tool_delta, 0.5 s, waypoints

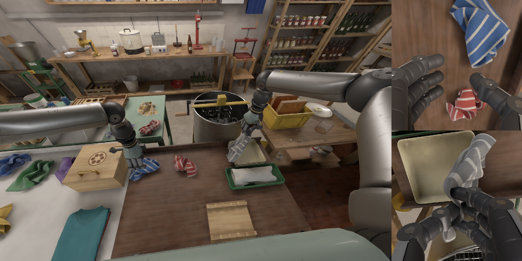R 297 546 509, 1 100 0, -100 1 -8, 0, tips 0 -5 143, 23 2 145, 0 12 148, -23 0 144. L -280 590 342, 0 100 -1, -10 1 99, 32, tips 0 26 145, 23 -24 147, 0 -24 146, -23 -24 147. Base. Camera 776, 0 73 69, 100 0 0

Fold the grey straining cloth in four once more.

R499466528501500498500t500507497i500500500m500490496r500500500 L500500500500500500501t500500500i500500500m500500500r500500500 B500500500
